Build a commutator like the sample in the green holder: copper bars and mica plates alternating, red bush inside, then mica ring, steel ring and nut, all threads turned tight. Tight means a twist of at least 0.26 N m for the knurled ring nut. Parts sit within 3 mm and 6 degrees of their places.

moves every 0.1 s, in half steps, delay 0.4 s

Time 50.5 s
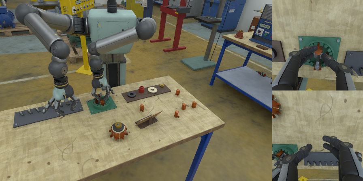C535 R419652422500600500415500448030t500476645i523522646m500523646r477602630e374552475 L454667475508600500408507460027t500522645i523485646m500478646r477416642e514564486

L623490501496444502500r500494495e619500511
L634498502497438504500r500497497e630506521
L637500503497436504500e623488538
L639500504496434502500e618482552
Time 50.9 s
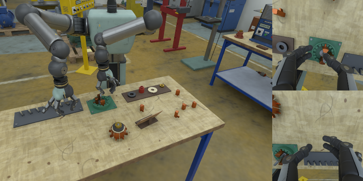C535 R419652422500600500415500448030t500476645i523522646m500523646r477602630e374552476 L468657475507600499420505441030t500524645i523477647m500477646r477401632e528554489

L637496503496436502500
L637498503496436502500
L639500502499436503500
L641500503499436503500e598518579
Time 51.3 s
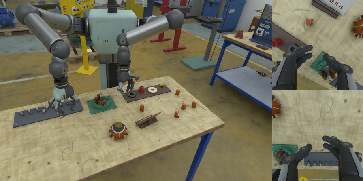C535 R420652422500600500415500448030t500476645i523522646m500523646r477602630e374552476 L498657476505600499457502410029t500524645i523477647m500478646r477398629e556552497

L639498502498436501500e587516583
L639496502498436501500e576522583
L639500504498434501500e567528583
L639508502498434501500e554530576
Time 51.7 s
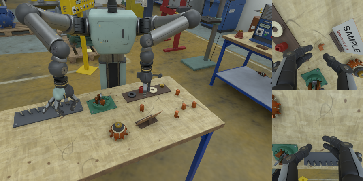C535 R420652422500600500415500448030t500476645i523522646m500523646r477602630e374552476 L528657476503600500504500400029t500524645i523477647m500478646r477398629e581556514

L637518503498436501500e543534566
L628536503499440503500e534542552
L613550503500446500500e526548536
L586550503500458500500e512534516
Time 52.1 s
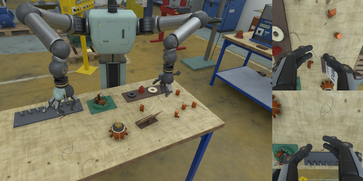C535 R420652422500600500415500448030t500476645i523522646m500523646r477602630e374552476 L558658477501600500551499414029t500524645i523477647m500478646r477398629e597561533

L558542501500472500500e505520506
L529524499499486498500
L507510501
L498500501
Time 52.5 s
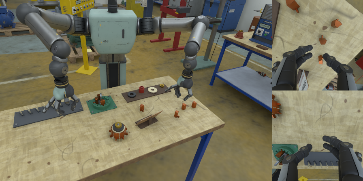C535 R420652422500600500415500448030t500476645i523522646m500523646r477602630e374552476 L582668477499600500581501441029t500524645i523477647m500478646r477398629e603570543

hold
hold
hold
hold
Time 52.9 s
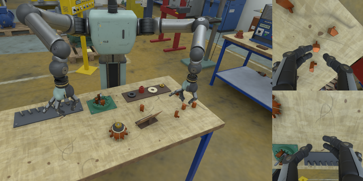C535 R420652422500600500415500448030t500476645i523522646m500523646r477602630e374552476 L586671477500600500584500446029t500524645i523477647m500478646r477398629e603572543

L496496500
L494496501
hold
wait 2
L495498503
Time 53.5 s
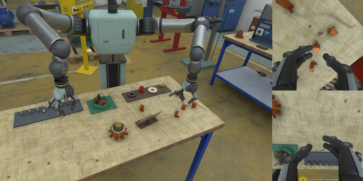C535 R420652422500600500415500448030t500476645i523522646m500523646r477602630e374552476 L586671477500600500584500446029t500524645i523477647m500478646r477398629e603572543

L490500503
L489504501
L489510501500502500500
L495518503
L497526504
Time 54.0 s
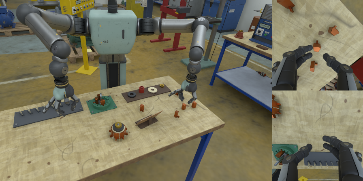C535 R420652422500600500415500448030t500476645i523522646m500523646r477602630e374552476 L585671477500600500584500446029t500524645i523477647m500478646r477398629e603572543

L498526501
L498524501t500498500i500502500m500501500r500499500
L499516503t500495500i500505500m500504500
L499508503i500506500
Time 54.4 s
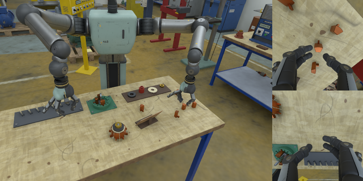C535 R420652422500600500415500448030t500476645i523522646m500523646r477602630e374552476 L584675477500600500584500445029t500524645i523477647m500478646r477398629e603573541

L499504503t500495500i500506500m500504500r500501501
Lt500495500i500506500m500504500
Lt500495500i500506500m500504500
Lt500501500i500506500m500504500
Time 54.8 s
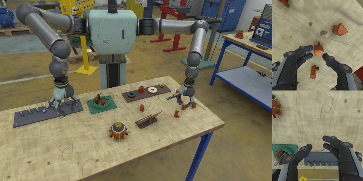C535 R420652422500600500415500448030t500476645i523522646m500523646r477602630e374552476 L584680477500600500584500445023t500521645i523481647m500480646r477397628e602575540

Lt500501500i500506499m500504500
Li500507499m500504500
Li500507499m500505500
Lm500499500
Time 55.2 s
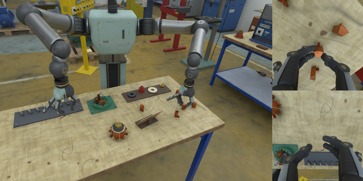C535 R420652422500600500415500448030t500476645i523522646m500523646r477602630e374552476 L584680477500600500584500445016t500518645i523486647m500485646r477397629e602575540

Lt500496499i500503499m500502499
Lt500489496i500506497m500506497r500503502
Lt500483493i500510495m500512495r500506505
Lt500483492i500511494m500514494r500506505
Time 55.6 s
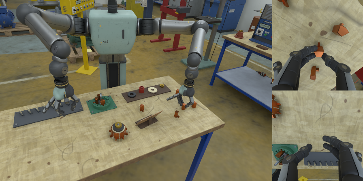C535 R420652422500600500415500448030t500476645i523522646m500523646r477602630e374552476 L584680477500600500584500445015t500520645i523492647m500487647r477397629e602575540

Lt500489496i500506497m500511496r500506505
Lr500506505
L498496501i500503499m500512496r500507505
L496488502r500507505
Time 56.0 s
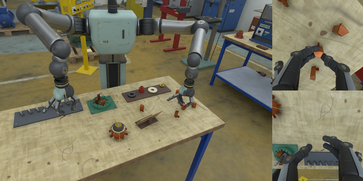C535 R420652422500600500415500448030t500476645i523522646m500523646r477602630e374552476 L584680477500600500584500445012t500516644i523495645m500487646r477402633e602575540

L493474503
L478454504500502500500r500504503
L455434504500506500500
L425418505500510500500t500488495i500505498m500514494r500501500
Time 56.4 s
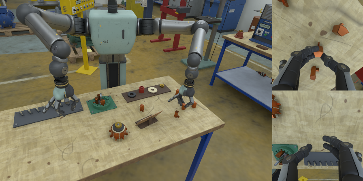C535 R420652422500600500415500448030t500476645i523522646m500523646r477602630e374552476 L584679477500600500584500445012t500516644i523495645m500487647r477409639e602575540

L396410506501512502500t500487494i500506497m500515493r500499499
L375420507503516501500t500485494i500507497m500517493e470450452
L365436510503518501500e457440439
L360458510503518501500e447446428
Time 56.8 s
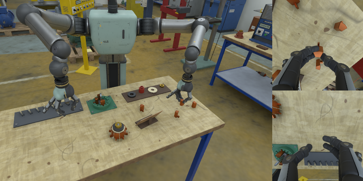C535 R420652422500600500415500448030t500476645i523522646m500523646r477602630e374552476 L575667477500600500581500442012t500516644i523495645m500487647r477413641e602570541

L360476510503518501500e439462420
L360490510504518503500e433476417
L359496511502518504500e423482415
L359498508502518504500e414486415
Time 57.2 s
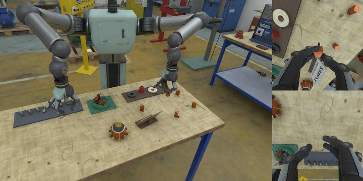C535 R420652422500600500415500448030t500476645i523522646m500523646r477602630e374552475 L546653479500600501573501432011t500516644i523495645m500487647r477416643e594559529

L362498509502518504500e405490419
L359498511502518504500e396494423
L361498512501518502500e389498431
L363502511501518502500e386502439
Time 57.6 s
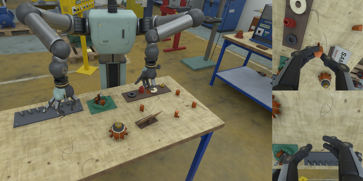C535 R420652422500600500415500448030t500476645i523522646m500523646r477602630e374552475 L517652480499600502564502423012t500516644i523495645m500487647r477416643e578554511

L365506510502516504500i500505498m500518492e384506449
L369518510502516504500e381516455
L382528508501516502500e388524465
L406530508499512503500e411526476
